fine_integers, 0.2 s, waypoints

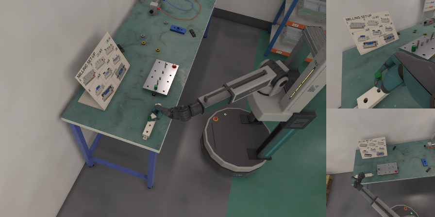R 805 253 83, 68 27 -68, 36 -93 0, 2, tips 15 31 122, 17 63 122, 7 32 73, -8 28 67, -17 30 58. Base. Camera 832 1075 1415, -7 -55 -83, -100 1 7
80496,25252,8265,-27036,-4998,-11819,155,1492,3080,12165,1674,6288,12237,663,3182,7303,-817,2799,6715,-1662,3015,5786,0,0,0

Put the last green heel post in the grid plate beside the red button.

81123,20507,9320,-26948,-5213,-11783,0,1780,4871,11562,1880,4602,11743,661,3175,7129,-824,2792,6498,-1654,3088,5718,-7,5,2
